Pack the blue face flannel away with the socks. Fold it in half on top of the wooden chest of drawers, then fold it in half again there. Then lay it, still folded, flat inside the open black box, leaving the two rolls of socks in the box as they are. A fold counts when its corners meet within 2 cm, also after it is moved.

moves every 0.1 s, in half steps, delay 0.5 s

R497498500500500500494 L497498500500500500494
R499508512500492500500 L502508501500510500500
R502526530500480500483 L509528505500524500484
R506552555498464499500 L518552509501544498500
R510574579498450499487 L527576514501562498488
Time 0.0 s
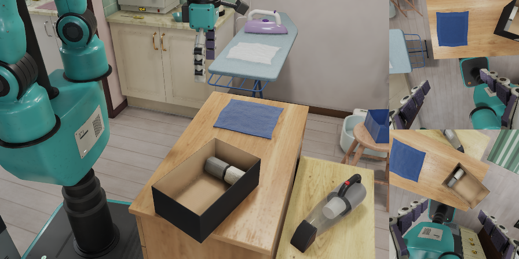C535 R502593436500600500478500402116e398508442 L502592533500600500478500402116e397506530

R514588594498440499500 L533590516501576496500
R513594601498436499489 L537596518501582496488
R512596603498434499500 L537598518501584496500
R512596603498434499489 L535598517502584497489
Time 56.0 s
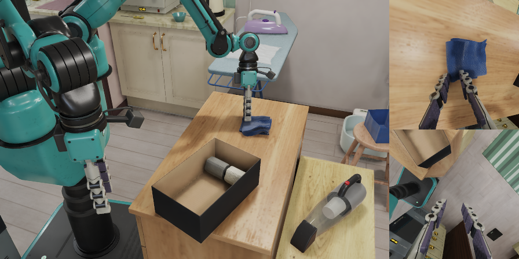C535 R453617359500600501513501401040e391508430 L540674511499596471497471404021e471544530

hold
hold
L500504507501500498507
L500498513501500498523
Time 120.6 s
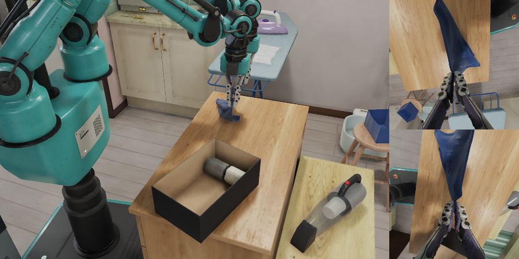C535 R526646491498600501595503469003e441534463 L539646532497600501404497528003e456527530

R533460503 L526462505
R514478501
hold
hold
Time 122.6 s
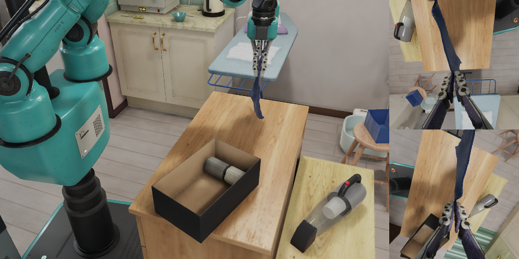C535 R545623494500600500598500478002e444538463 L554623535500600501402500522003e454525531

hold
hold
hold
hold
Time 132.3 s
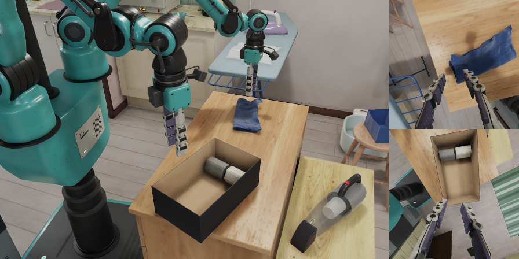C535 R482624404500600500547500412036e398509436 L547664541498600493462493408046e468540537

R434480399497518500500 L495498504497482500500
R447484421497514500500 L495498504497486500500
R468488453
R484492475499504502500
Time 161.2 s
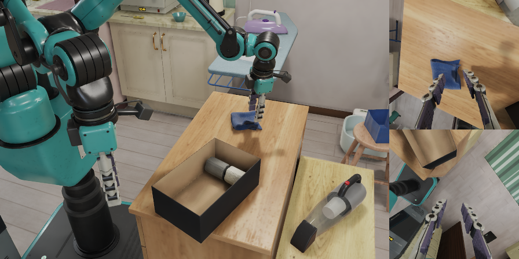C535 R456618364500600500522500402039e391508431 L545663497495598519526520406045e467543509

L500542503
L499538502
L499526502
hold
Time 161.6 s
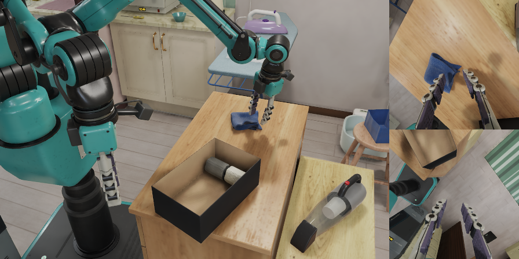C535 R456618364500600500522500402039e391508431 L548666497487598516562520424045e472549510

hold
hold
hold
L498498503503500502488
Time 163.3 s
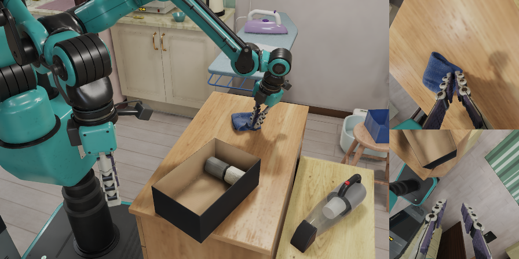C535 R456618364500600500522500402039e391508431 L546675499481596520566528431006e476557509

L500492500500502500510
L501486498500502500517
L504482495
L505480494500500500509
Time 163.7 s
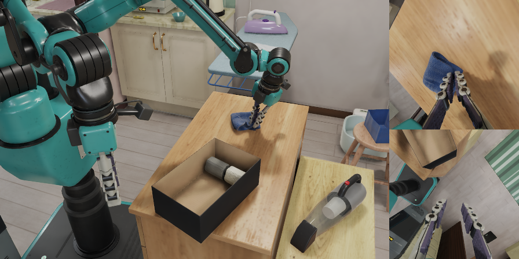C535 R456618364500600500522500402039e391508431 L546674500481596520567528431005e476556509

L508474493
L506466492
L503456492498506499500
L500448493498516499508
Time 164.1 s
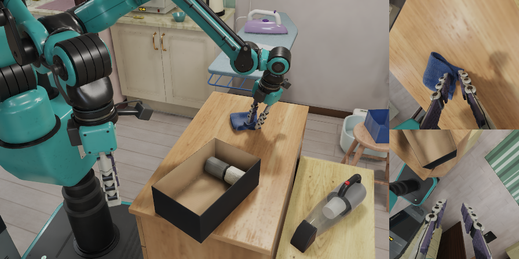C535 R456618364500600500522500402039e391508431 L546673499481596520566528430022e476556509

L493450492496538499500
L485458493494558498507
L478468493492572497500
L475472496492578497507
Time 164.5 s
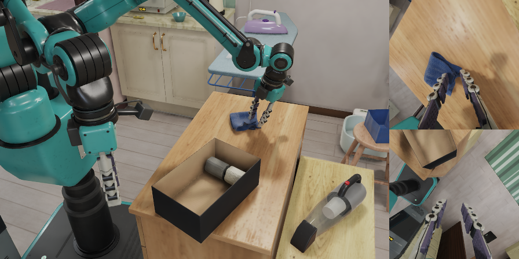C535 R456618364500600500522500402039e391508431 L547670498481596520566528430030e475555509

L474474498492582497500
L474476498492580497503
L477480500494568498500
L482484501496552499500
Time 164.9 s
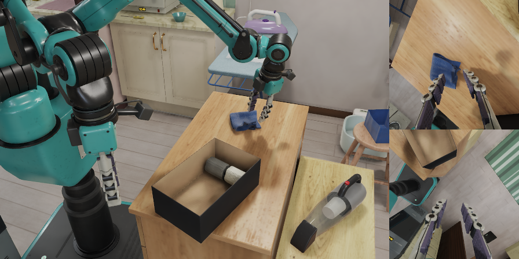C535 R456618364500600500522500402039e391508431 L546662497486597521549525416046e471548509

L489488501497532500500
hold
L497496500500506500500
hold
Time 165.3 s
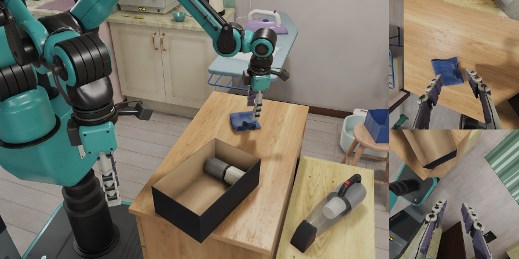C535 R456618364500600500522500402039e391508431 L542658496498598520507521402057e464539509

hold
hold
L497504520487496500496
L497510540474492500491
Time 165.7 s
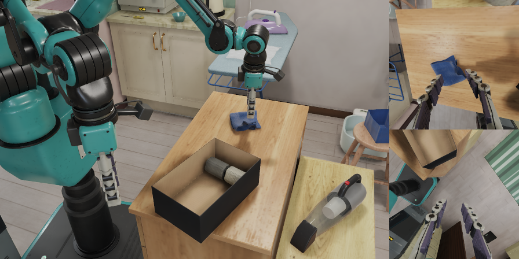C535 R456618364500600500522500402039e391508431 L540657496502598519488519403057e461535510

L497518563462486501500
L494522576453484502486
L494526584449482501500
L494528584447484500500
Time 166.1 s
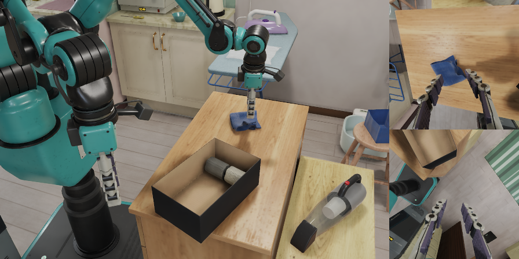C535 R456618364500600500522500402039e391508431 L540657496502598519488519403057e461535509

L493534571454486500497
L494538554464488500500
L497542530479492501500
L499540512
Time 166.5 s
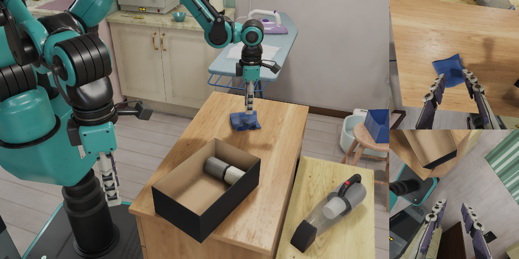C535 R456618364500600500522500402039e391508431 L540661505500600498495498400043e462534518

L498538499
L498534496
L498524496
hold
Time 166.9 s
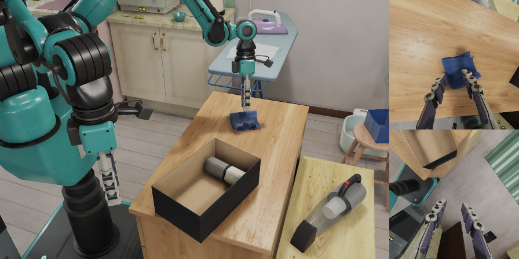C535 R456617364500600500522500402039e391508431 L539667517502596473503473404040e466537531

hold
hold
hold
hold
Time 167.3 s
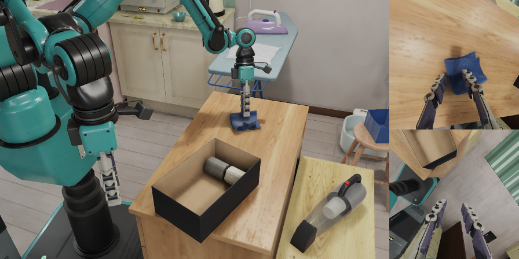C535 R456617364500600500522500402039e391508431 L539674517501595470504470405040e470542533

hold
hold
L498498499
hold
hold
L497496500500500500491
L499496502500500500482
L498496503
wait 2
L499498502500500500490
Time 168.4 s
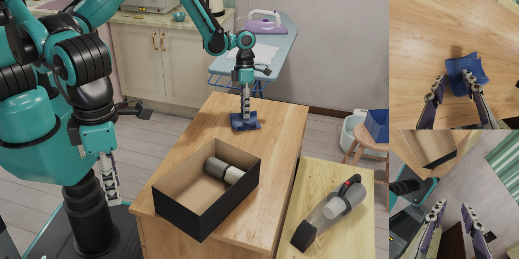C535 R456617364500600500522500402039e391508431 L539675517501596471504471405040e471543533

L498498503
L499500504500500500493
L499502504500500500493
L499504504500500500495
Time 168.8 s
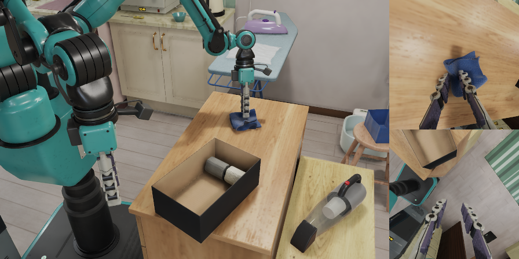C535 R456617364500600500522500402039e391508431 L539675517501596471504470405022e471543533

L500506503500500500495
L499504502500500500495
hold
hold
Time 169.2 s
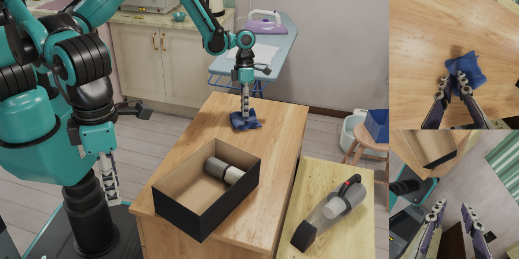C535 R456617364500600500522500402039e391508431 L539674517501595470504470405010e470543533

hold
hold
L499492502
L500478497
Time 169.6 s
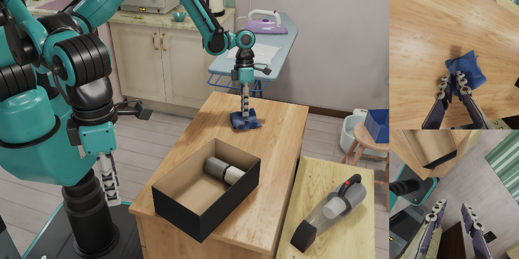C535 R456617364500600500522500402039e391508431 L539674517502595470504469405008e471543533

L499466494
L499458492
L499456492
L499460492
L499472494
hold
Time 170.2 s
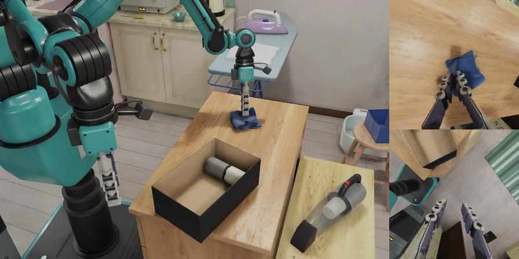C535 R456618364500600500522500402039e391508431 L539673517501595470504470405008e470542533

hold
hold
hold
L498482493
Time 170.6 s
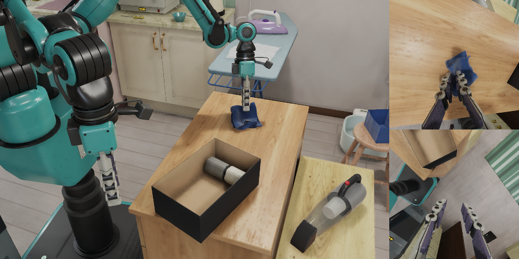C535 R456617364500600500522500402039e391508431 L539667515501595470504470405008e467538532

L498468486
L499456479
L500452474503500500500
L501450473504500501500
L499448472507500500500
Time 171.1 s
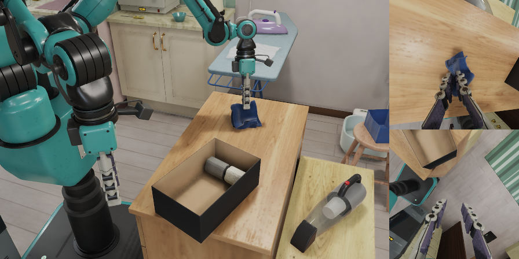C535 R456617364500600500522500402039e391508431 L539665515501595470504470405008e466537532

L499448472510500500500
L499446472514500498500
L498450473516500499500
L498456476516500499500
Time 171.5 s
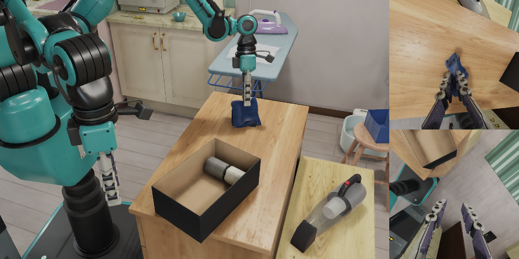C535 R456617364500600500522500402039e391508431 L539660512501596471504471404008e463534530

L499468484
hold
hold
hold
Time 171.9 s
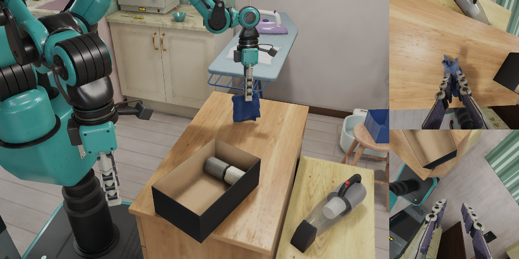C535 R456617364500600500522500402039e391508431 L539651507501597476504476403008e458529527

hold
hold
hold
L498498503
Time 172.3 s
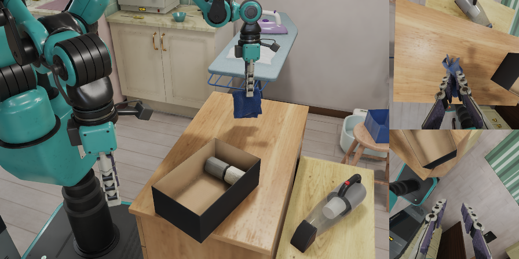C535 R456618364500600500522500402039e391508431 L540646504501598482504482402008e455526524

hold
L498498503502500501500
hold
hold
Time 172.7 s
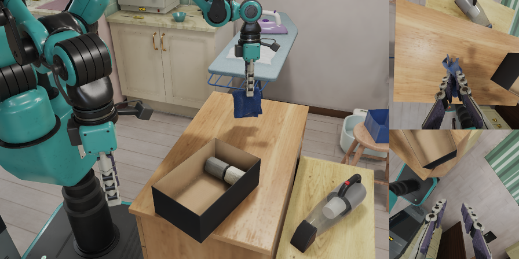C535 R456617364500600500522500402039e391508431 L540646504501598482504482402008e454526524

hold
hold
hold
hold
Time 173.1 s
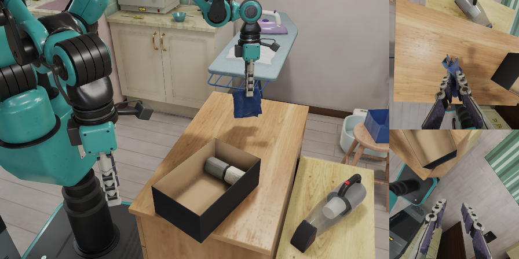C535 R456617364500600500522500402039e391508431 L539646504501598482504482402008e455526524

hold
hold
hold
hold
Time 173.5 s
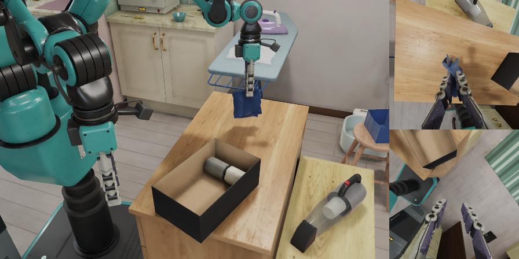C535 R456617364500600500522500402039e391508431 L539646504500599483504483402008e455526524

hold
hold
hold
hold
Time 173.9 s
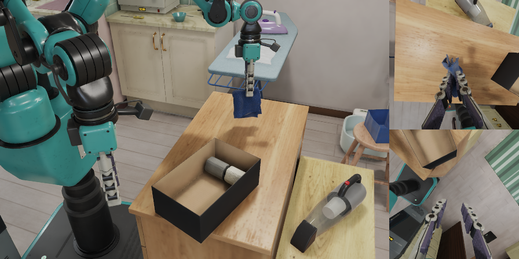C535 R456617364500600500522500402039e391508431 L539646504500599483504483402008e455526524

hold
hold
L492478484501504498500
L487458465501508498500
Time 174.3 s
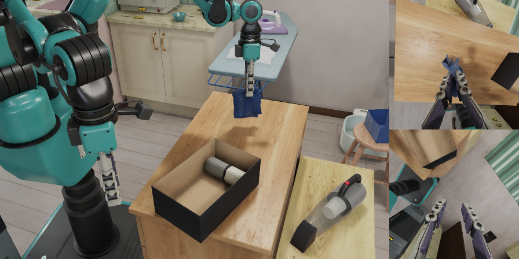C535 R456617364500600500522500402039e391508431 L539646504500599483504483402008e455526524

L479438446501514498500
L474426432500518500500
L470422424500520500500
L468424417500522500500
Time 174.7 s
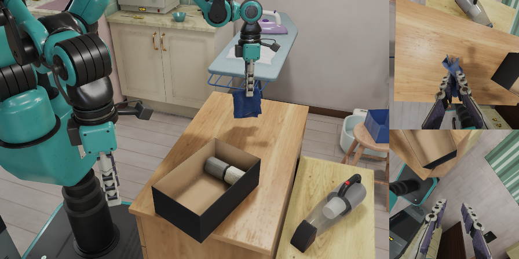C535 R456617364500600500522500402039e391508431 L539646504500599483504483402008e455526524

L461432409500522500500
L455442405500524500500
L447458396499524502500
L442474392499526502500
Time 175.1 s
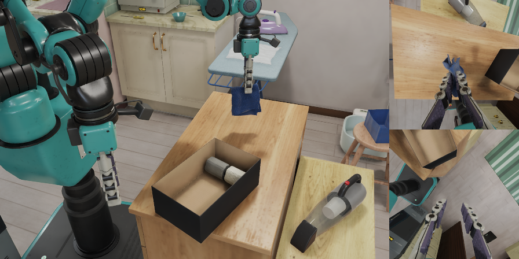C535 R456617364500600500522500402039e391508431 L537638497500599483498483401008e449522522

L438486387497526500500
L437492386498526499500
L435496384498526499500
L434496386500526500500
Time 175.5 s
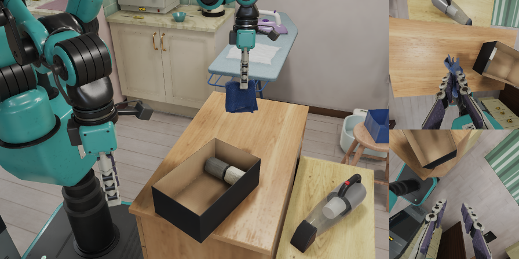C535 R456618364500600500522500402039e391508431 L531627482498599484486484402008e442518518

L434496386499524502500
L434496386499524502500
L434498386497524500500
L435498387497526500500
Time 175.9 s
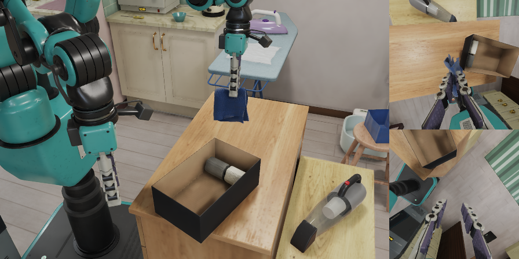C535 R456618364500600500522500402039e391508431 L523624466495599484473484405008e438517512

L437498386497526500500
L435498387499526502500
L437506388500524500500
L439518395500524500500
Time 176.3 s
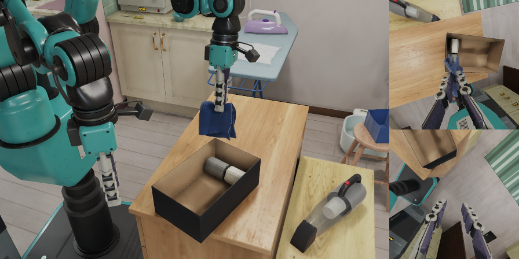C535 R456618364500600500522500402039e391508431 L511623444493599486459484410008e435518506

L450542414498520499500
L462566438497514500500
L477584464497508500500
L488590483
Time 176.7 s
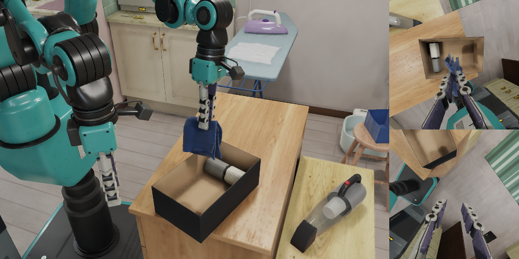C535 R456618364500600500522500402039e391508431 L502624427491599486448483416008e434520498

L495592496
L499592502
L504586511500502500500
L513576520
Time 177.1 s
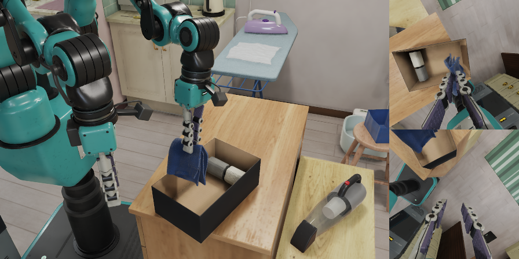C535 R456618364500600500522500402039e391508431 L492630409490599488437484424008e435525489

L521564529
L526554535
L529546538
L529542538
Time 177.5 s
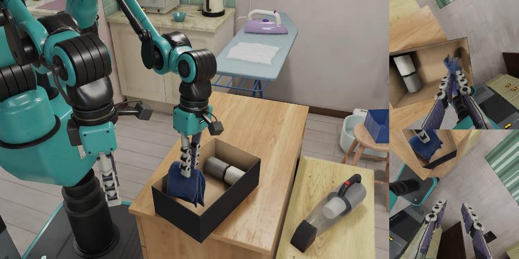C535 R456618364500600500522500402039e391508431 L490646406489599487437483425008e439532483

L529542538
L528540536501502498500
L526538535504500495500
L526534532506502495500
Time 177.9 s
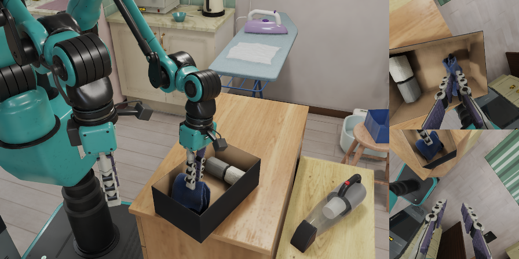C535 R456618364500600500522500402039e391508431 L493658410489598487436483425008e444537480

L524532531508502493500
L522528527508502493500
L514518521506500495500
L506508512504500495500
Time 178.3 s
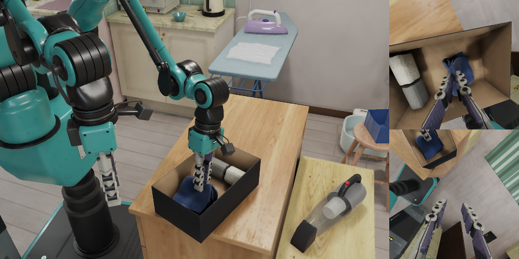C535 R456618364500600500522500402039e391508431 L498666416489598487436483425008e449541480

hold
L502504504
hold
hold
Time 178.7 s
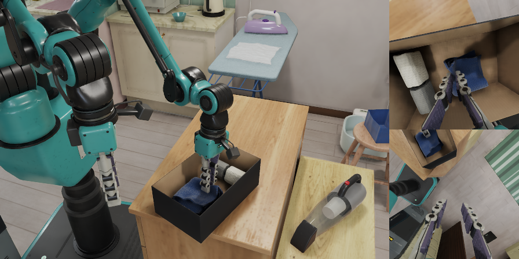C535 R456618364500600500522500402039e391508431 L503672421492599490435487425008e452545480

L500500503503500500510
L499496502503500500516
L496486499
L495474496501500498518
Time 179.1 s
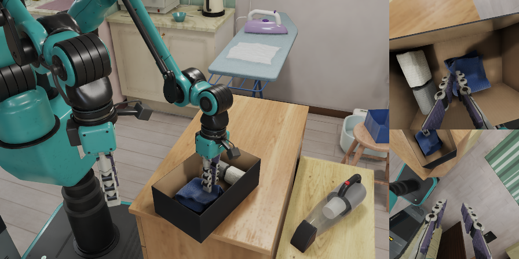C535 R456618364500600500522500402039e391508431 L503673422493599491435489425008e452545480

L493458492502500497500
L491446485502500497526
L488448466505500496500
L487456447506502495530
L487468432509502492500
